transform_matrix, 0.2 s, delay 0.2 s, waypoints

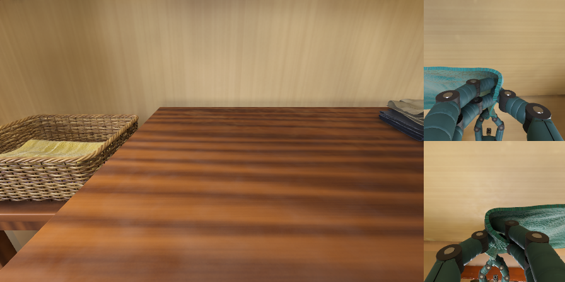R 633 -176 1499, 77 63 4, 7 -2 -100, 0, tips 0 -6 146, 12 4 147, -12 7 149. L 625 23 1505, 76 -64 6, -8 0 100, 0, tips 0 4 146, 12 -8 147, -12 -5 146. Base. Head 0 24. Camera 190 0 958, 91 0 -41, 0 -100 0
right matrix: 0.629 0.067 0.774 0.633 -0.775 -0.020 0.632 -0.176 0.058 -0.998 0.039 1.499; gripper: 0.000; thumb: 0.000 -0.006 0.146; index: 0.012 0.004 0.147; middle: -0.012 0.007 0.149
left matrix: 0.642 -0.078 0.762 0.625 0.765 0.000 -0.644 0.023 0.050 0.997 0.060 1.505; gripper: 0.000; thumb: 0.000 0.004 0.146; index: 0.012 -0.008 0.147; middle: -0.012 -0.005 0.146
base: 0.000 0.000 0.000
head: 0.002 0.419

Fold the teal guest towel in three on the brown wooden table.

right matrix: 0.630 0.069 0.773 0.606 -0.774 -0.021 0.633 -0.166 0.060 -0.997 0.040 1.484; thumb: 0.000 0.022 0.129; index: 0.012 -0.017 0.136; middle: -0.012 -0.018 0.135
left matrix: 0.643 -0.069 0.763 0.598 0.765 0.005 -0.644 0.033 0.041 0.998 0.056 1.490; thumb: 0.000 -0.022 0.129; index: 0.012 0.014 0.136; middle: -0.012 0.015 0.135
